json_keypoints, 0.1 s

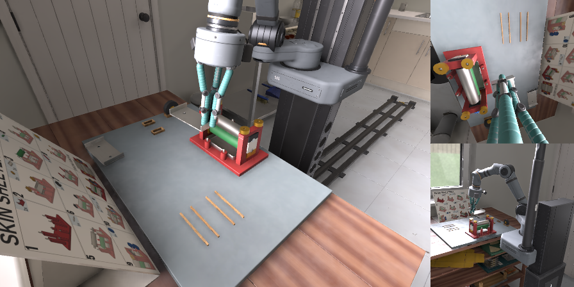R 596 98 170, 16 2 -99, 79 60 14, 7. Base. Camera 914 474 467, -54 -60 -60, -76 65 3
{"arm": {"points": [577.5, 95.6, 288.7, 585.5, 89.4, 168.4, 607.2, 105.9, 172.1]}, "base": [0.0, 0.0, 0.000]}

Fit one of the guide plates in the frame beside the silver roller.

{"arm": {"points": [527.7, 106.0, 293.1, 536.3, 101.2, 173.1, 552.4, 112.8, 175.4]}, "base": [0.1, 0.0, 0.000]}
